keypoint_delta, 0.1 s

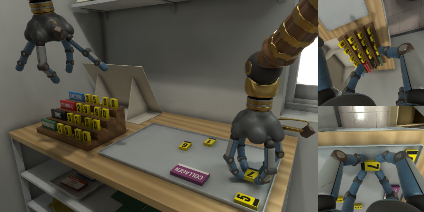R 244 349 536, -1 100 0, -99 -1 -16, 44, tips 0 -33 177, 32 -1 177, 0 31 178, -31 0 177. L -312 94 721, 4 97 26, -15 26 -95, 60, tips 0 40 179, 146 0 158, 0 -40 179, -146 0 157. Base. Camera 377, -1 28 96, 100 2 0

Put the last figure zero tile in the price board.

R499506500486501498516501503t500502499i494503497m506497499r503495499 L500501501501498504500500496t500500500i500500500m500500500r500500501 B500500500
